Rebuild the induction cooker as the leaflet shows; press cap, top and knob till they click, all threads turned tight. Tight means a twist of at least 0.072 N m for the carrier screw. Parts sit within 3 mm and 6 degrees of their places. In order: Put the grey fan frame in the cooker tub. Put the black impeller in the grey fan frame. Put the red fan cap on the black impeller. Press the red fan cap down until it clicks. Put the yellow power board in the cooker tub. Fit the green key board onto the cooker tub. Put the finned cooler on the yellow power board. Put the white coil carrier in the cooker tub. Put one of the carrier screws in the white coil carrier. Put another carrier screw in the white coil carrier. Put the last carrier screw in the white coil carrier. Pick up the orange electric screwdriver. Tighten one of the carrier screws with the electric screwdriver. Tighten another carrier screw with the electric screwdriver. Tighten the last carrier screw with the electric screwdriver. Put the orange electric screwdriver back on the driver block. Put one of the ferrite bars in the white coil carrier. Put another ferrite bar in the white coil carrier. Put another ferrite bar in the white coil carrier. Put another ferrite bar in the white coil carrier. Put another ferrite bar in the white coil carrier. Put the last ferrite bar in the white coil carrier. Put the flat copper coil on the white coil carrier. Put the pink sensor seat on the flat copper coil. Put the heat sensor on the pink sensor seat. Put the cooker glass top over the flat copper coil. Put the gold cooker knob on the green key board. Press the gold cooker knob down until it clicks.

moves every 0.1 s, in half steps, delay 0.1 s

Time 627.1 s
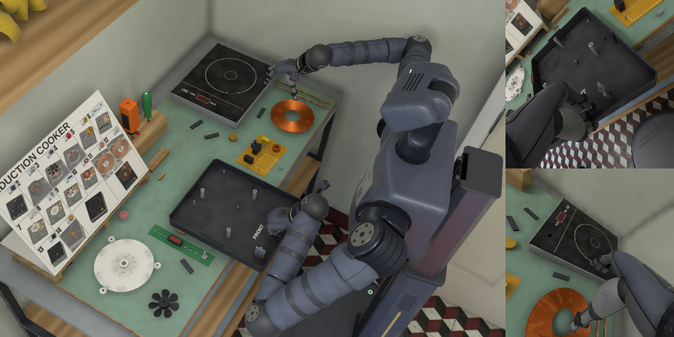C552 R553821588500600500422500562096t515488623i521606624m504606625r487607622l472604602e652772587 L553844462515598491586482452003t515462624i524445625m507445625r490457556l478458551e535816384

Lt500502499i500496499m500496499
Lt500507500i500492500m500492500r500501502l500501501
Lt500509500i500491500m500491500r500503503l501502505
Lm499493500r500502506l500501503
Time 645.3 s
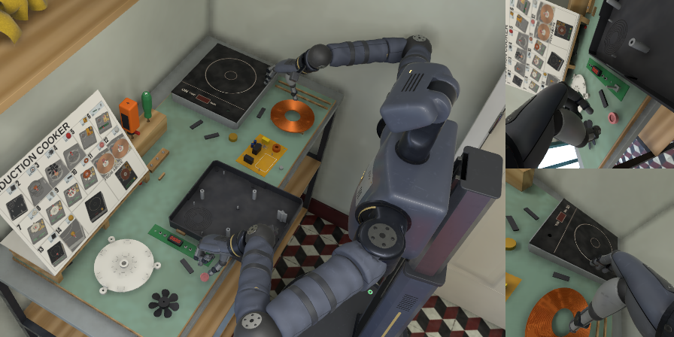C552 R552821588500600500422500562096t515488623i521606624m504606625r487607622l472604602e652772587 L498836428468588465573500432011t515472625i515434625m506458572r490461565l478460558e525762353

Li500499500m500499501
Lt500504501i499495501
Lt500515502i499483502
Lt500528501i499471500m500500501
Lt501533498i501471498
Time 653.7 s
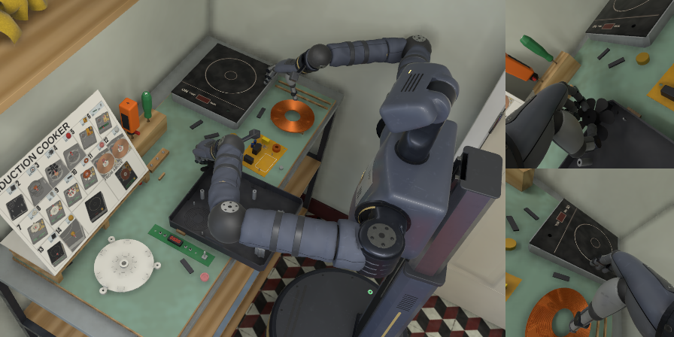C552 R552821588500600500422500562096t515488623i521606624m504606625r487607622l472604602e652772587 L498836518500600499561499421014t517473607i517434608m507455563r490458556l478458551e510763419

L527506596502508500500
L523516583502508502500e534546574
L517530564500506502500e534562554
L510542539500504500500e530566534
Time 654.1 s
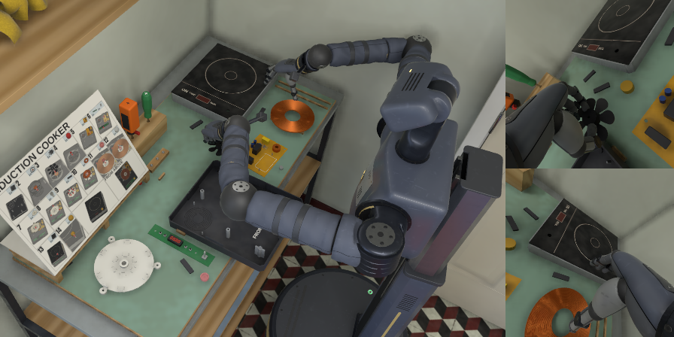C552 R553821588500600500422500562096t515488623i521606624m504606625r487607622l472604602e652772587 L504838537500600500556500417014t517473607i517434608m507455563r490458556l478458551e516769437

L504546521e524560517
L501544506e517552506
L500534502e514542500
L500518500e506520497
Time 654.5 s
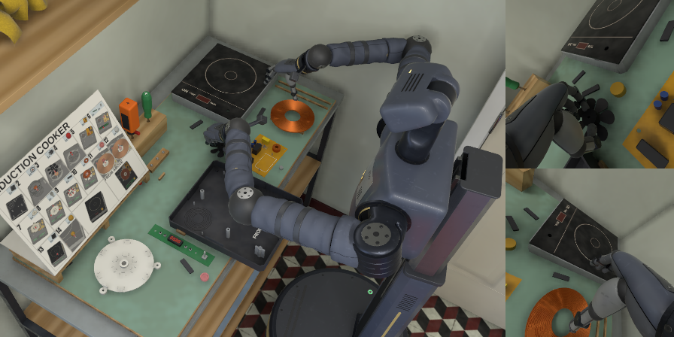C552 R552821588500600500422500562096t515488623i521606624m504606625r487607622l472604602e652772587 L505847542500600499555499416014t517473607i517434608m507455563r490458556l478458551e522781442

hold
hold
hold
L500508498502500500500
L500514498502498500500e505518493
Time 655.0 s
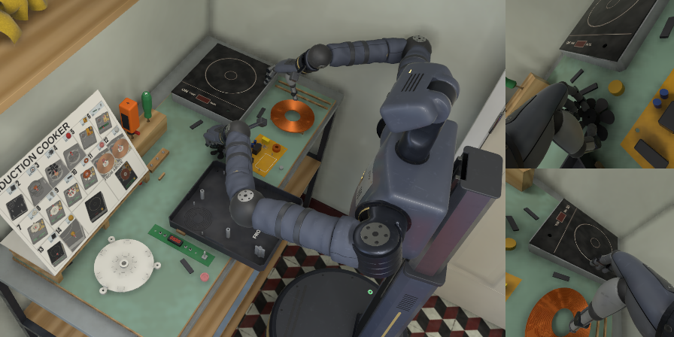C552 R553821588500600500422500562096t515488623i521606624m504606625r487607622l472604602e652772587 L505849542500600500555500416014t517473607i517434608m507455563r490458556l478458551e523784442

L500518498502498500500e509528495
L498514498e509526495
L498510498502500500500e504514496
hold
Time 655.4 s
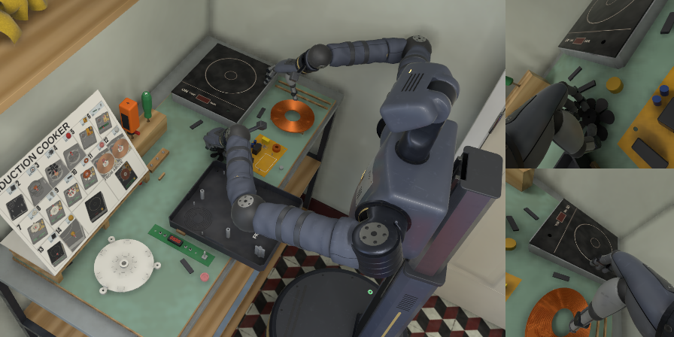C552 R552821588500600500422500562096t515488623i521606624m504606625r487607622l472604602e652772587 L505852541500600501555501417014t517473607i517434608m507455563r490458556l478458551e524788441

hold
hold
Lt500498499i500504499
Lt500500501i500501500
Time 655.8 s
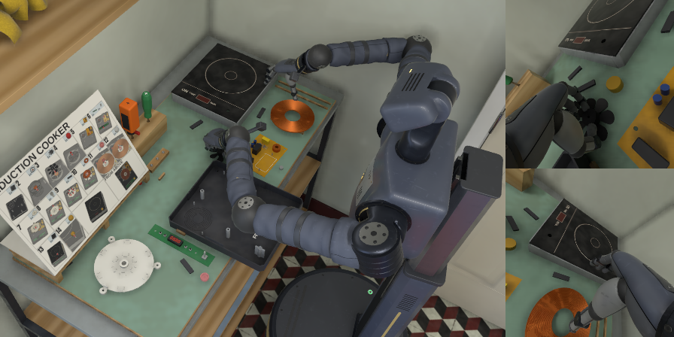C552 R553821588500600500422500562096t515488623i521606624m504606625r487607622l472604602e652772587 L504852541500600502556502417014t517473606i517434608m507455563r490458556l478458551e524789441

Lt500502500i500499500
Lt500503500i500497499
Lt500504501i500496500
Lt500503500i500497500
Lt500501499m500501504r500500503l501502502
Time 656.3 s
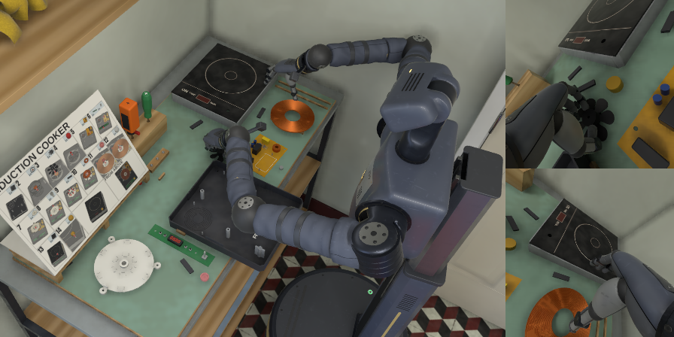C552 R552821588500600500422500562096t515488623i521606624m504606625r487607622l472604602e652772587 L504852541500600502556502417018t517476607i517431608m507455563r490458556l478458551e524789441

Lt500500499m500502507r500501504l501503503
L500486498m500502507r500503505l500502505
L498464498m500500506r500501505l500501504
L492444485500496500500m500499505r500500504
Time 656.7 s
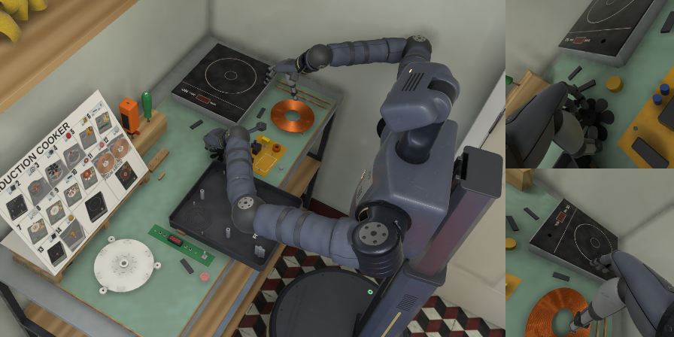C552 R552821588500600500422500562096t515488623i521606624m504606625r487607622l472604602e652772587 L505851541500600502555502417019t517477606i517429608m507457569r490459560l479461555e524789441

L480436465500490500500r500499503l501500502
L466446444500484500500t500499500i500502499r500500503l500500503
L452468424498480500500t500496499i500504498m500500499r499500500l500499501e467482436
L446488413498476498500t500499500i500501500m500501500r500500501l500500501e470488428
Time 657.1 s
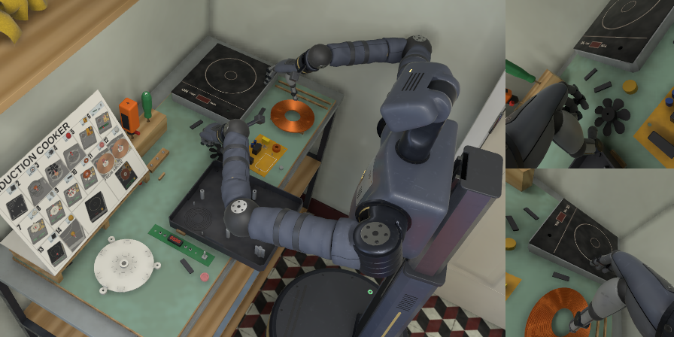C552 R553821588500600500422500562096t515488623i521606624m504606625r487607622l472604602e652772587 L501839535499600502561502421019t517477606i517430608m507456574r490459565l479461558e518784433

L444498409500476498500t500497500i500503500m500500499r500500499l501500499e475494425
L444500407500476500500t500500501i500499501m500500501r500500501l501500501
L444498407498476500500l500500501
L444500409498474500500t500501500
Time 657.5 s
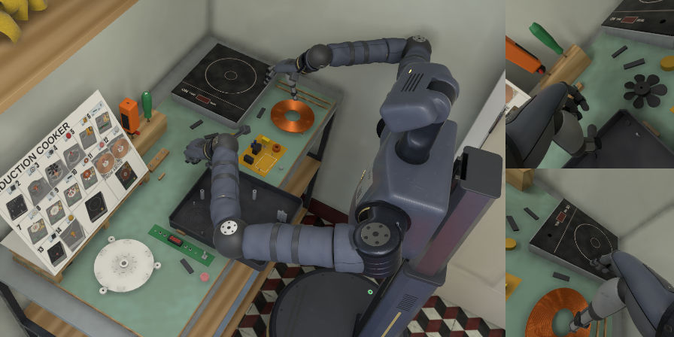C552 R552821588500600500422500562096t515488623i521606624m504606625r487607622l472604602e652772587 L489838516499600502574502433015t517474606i517433607m507456573r490460565l479461559e513782417

L444500409498474500500
L444500409498476500500e496492433
L444500409500476498500e497488435
L444500409500476498500e501492438
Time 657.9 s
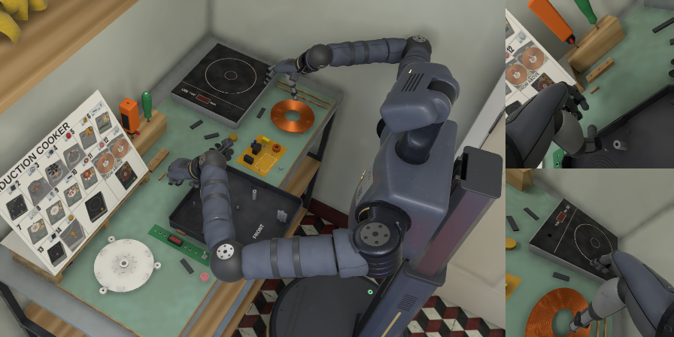C552 R552821588500600500422500562096t515488623i521606624m504606625r487607622l472604602e652772587 L477838496499600501585501448016t517475606i517431608m507456574r490459566l478461560e512782402

L444500409498476500500e503492444
L444500409498474500500
L444500407500474500500
L444500407500476500500
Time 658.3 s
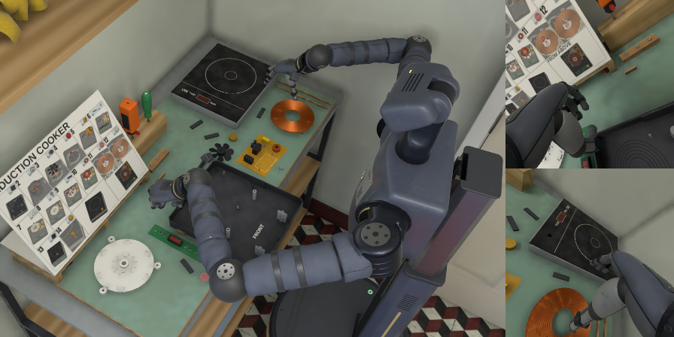C552 R552821588500600500422500562096t515488623i521606624m504606625r487607622l472604602e652772587 L465838476500600501593501464016t517475606i517431608m507456574r490459566l478461560e512780390

L444500409498476500500
L444500409498476500500e506488462
L444500409500474500500e509486461
L446500411500476500500
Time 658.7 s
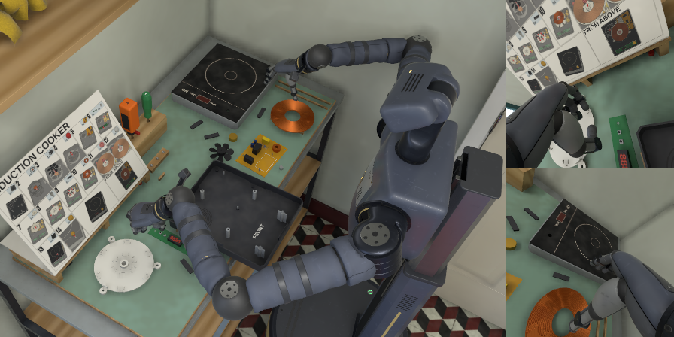C552 R552821588500600500422500562096t515488623i521606624m504606625r487607622l472604602e652772587 L454838456500600500598500481016t517475606i517431608m507456574r490459566l478461560e514779380

L448506413498476500500
L456518428498480500500
L472532450500486500500
L485542474
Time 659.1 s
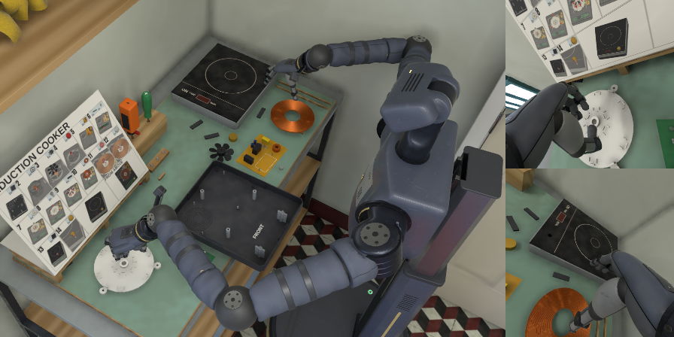C552 R553821588500600500422500562096t515488623i521606624m504606625r487607622l472604602e652772587 L443839438500600500600500499016t517475606i517431608m507456574r490459566l478461560e516779374

L493542489500498502500
L498532498
hold
hold
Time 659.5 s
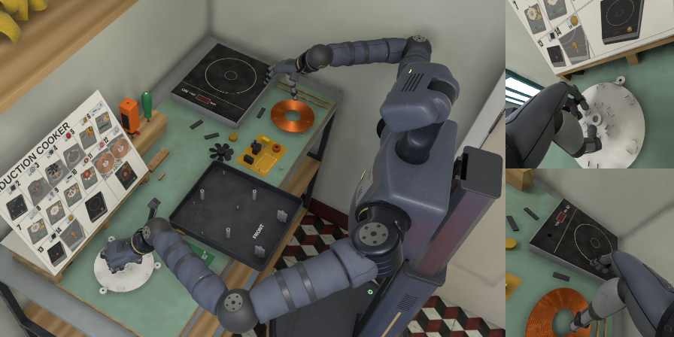C552 R552821588500600500422500562096t515488623i521606624m504606625r487607622l472604602e652772587 L441847435500600500600500501016t517475606i517431608m507456574r490459566l478461560e517782374

hold
L500500500
L500502500
L500508500
L500514502
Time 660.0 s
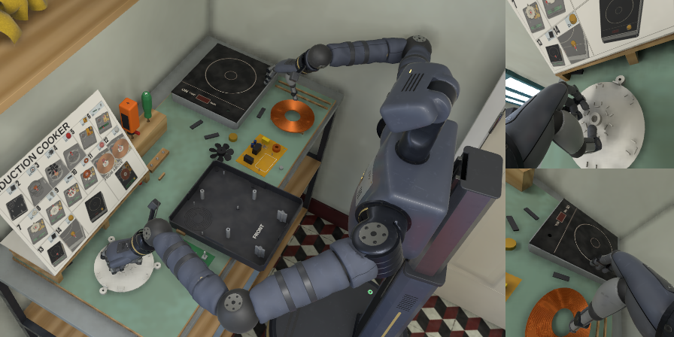C552 R552821588500600500422500562096t515488623i521606624m504606625r487607622l472604602e652772587 L441848435500600500600500502016t517475606i517431608m507456574r490459566l478461560e517783375

L500518502
L498516500e497500506
L498510500498498500500
hold
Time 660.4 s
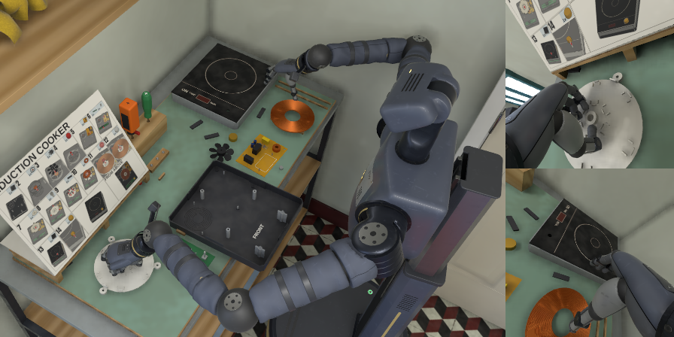C552 R552821588500600500422500562096t515488623i521606624m504606625r487607622l472604602e652772587 L441851435500600500600500502016t517475606i517431608m507456574r490459566l478461560e517784376

L502500502500500500500
Lt500496500i500504500
Lt501495500i501505500
Li501505500
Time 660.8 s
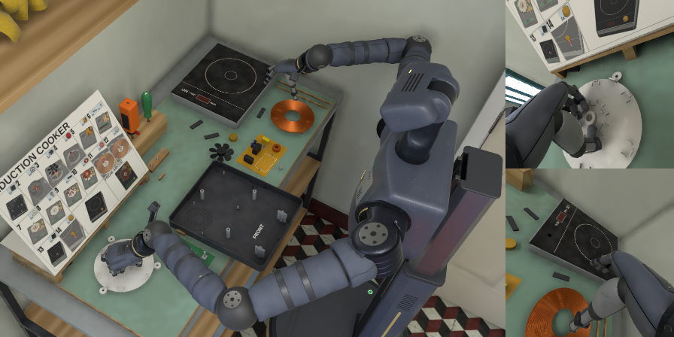C552 R552821588500600500422500562096t515488623i521606624m504606625r487607622l472604602e652772587 L440852435500600500600500502015t517474606i517432608m507456574r490459566l478461560e517783376

Li500505500
Lt499503500i500505500
Lt500501499i500502499
Lt500495498i501505497m500500497r500500498l501499498
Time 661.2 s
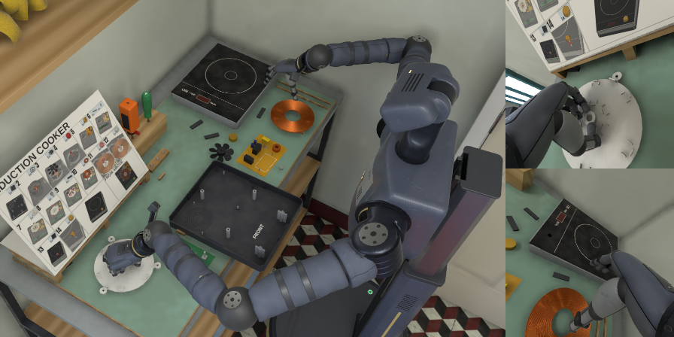C552 R552821588500600500422500562096t515488623i521606624m504606625r487607622l472604602e652772587 L440852435500600500600500502010t517472607i518437608m507456574r490459566l478461560e517783376

Lt501489496i501507495r500500497
Li502508495m500500497r500500497l501500497
Lt501489496i502511495m500500497r500500497l501500497
Lm500500497r500500497
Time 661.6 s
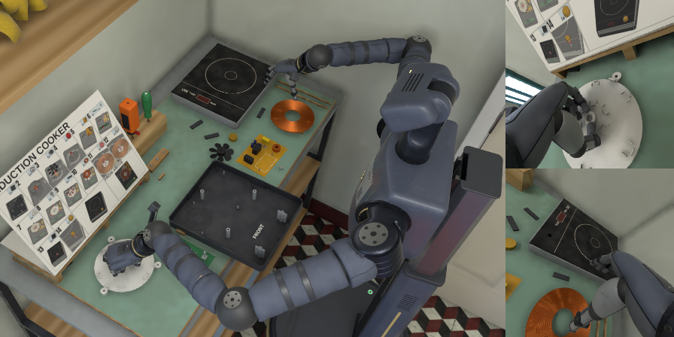C552 R553821588500600500422500562096t515488623i521606624m504606625r487607622l472604602e652772587 L441852435500600500600500502009t518471606i518437608m507456571r490459563l479460557e517783376

Lm500500497r500500497l500500498
Li502512494m500500497r500500497l500500498
L500498498
L505480495m500500497r500499497l500499498
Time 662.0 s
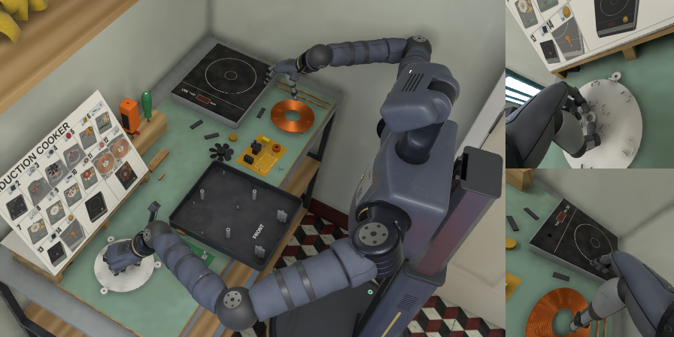C552 R553821588500600500422500562096t515488623i521606624m504606625r487607622l472604602e652772587 L441852435500600500600500502008t518470607i518437608m507456568r490460560l479460555e517783376

L514462487
L536460466
L561474443500502500500m500499498r500499499l500499499
L575486430
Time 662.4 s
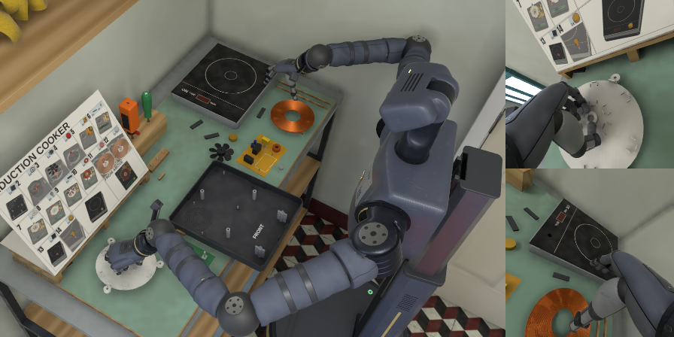C552 R552821588500600500422500562096t515488623i521606624m504606625r487607622l472604602e652772587 L444846432499600500600501502008t518470607i518438608m507456564r490459557l479459552e518781370

L577494428500502498500e548478413
L572498432500502498500t500489494r499499499l500499499
L565502439
L545516459
